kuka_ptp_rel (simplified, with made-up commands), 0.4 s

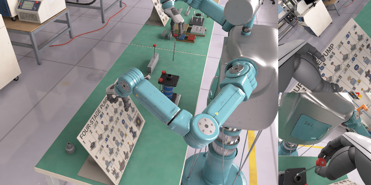R joints 116 29 -83 88 144 -97 -71, 372 -89 1228, 0 -1 -100, -78 63 0, 17, tips 15 30 124, 24 62 125, 7 62 125. L joints 64 70 -37 96 88 -76 2, 506 386 1108, -5 -13 -99, -94 34 0, 44, tips 15 -6 124, 15 -87 125, 6 -44 74. Torso joints 337. Base. Camera 191 1106 1783, 24 -75 -62, -95 -30 0

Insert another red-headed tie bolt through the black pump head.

R: PTP_REL {A1 -7.31, A2 -14.01, A3 -1.51, A4 -0.38, A5 -4.93, A6 -2.97, A7 -15.77}
R: GRIP(2.3)
L: PTP_REL {A1 -0.06, A2 0.15, A3 0.05, A4 0.23, A5 0.06, A6 0.05, A7 0.11}
L: GRIP(44.0)
